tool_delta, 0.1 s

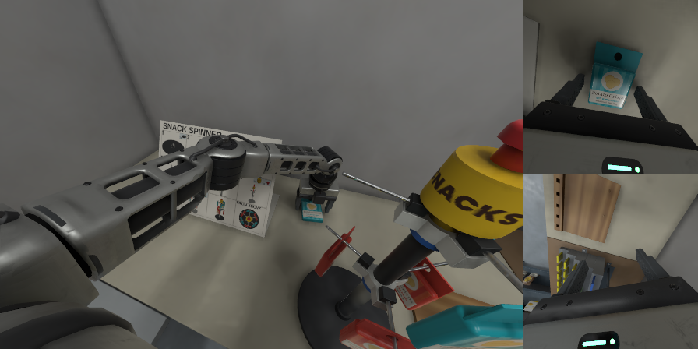R 525 201 129, 0 100 0, -17 0 98, 86. L 176 481 391, 1 100 5, 99 0 -12, 90. Base. Head 20 40. Camera 503, 0 64 77, 100 0 0

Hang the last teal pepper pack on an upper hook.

R500500500 L500500508500500500500 B500500500
